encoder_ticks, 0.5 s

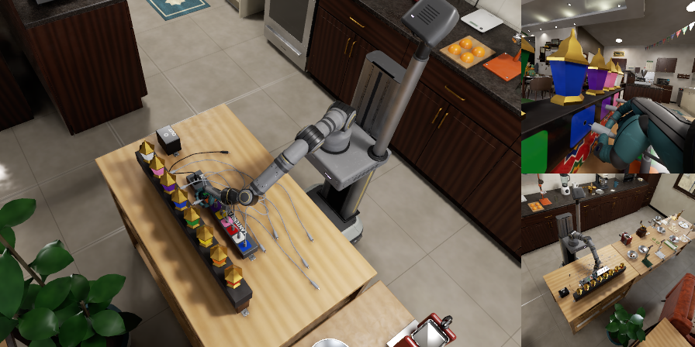R joints -20 67 -20 66 103 -45 -9, 708 -64 90, 71 -20 -67, 3 -95 32, 4, tips 15 26 91, 16 48 92, 6 38 53. Torso joints 572. Base. Camera 1067 743 1444, -38 -46 -80, -81 58 5
1820,2809,1818,2803,3219,1541,1951,4,15,26,91,16,48,92,6,38,53,572,0,0,2048

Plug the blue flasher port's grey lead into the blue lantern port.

1831,2822,1823,2769,3220,1545,1933,0,15,31,90,16,44,90,5,38,53,572,0,0,2048
